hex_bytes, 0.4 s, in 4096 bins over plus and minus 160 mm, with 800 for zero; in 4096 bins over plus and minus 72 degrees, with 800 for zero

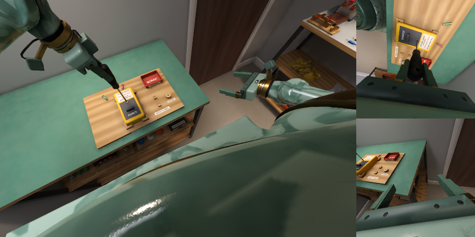R 230 417 362, -68 44 59, 65 -2 76, 110. L -242 304 300, 21 97 14, -54 -1 84, 33. Camera 536, 0 91 41, 100 0 0

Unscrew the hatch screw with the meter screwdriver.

80080080080080080000081480684E800800800CB2
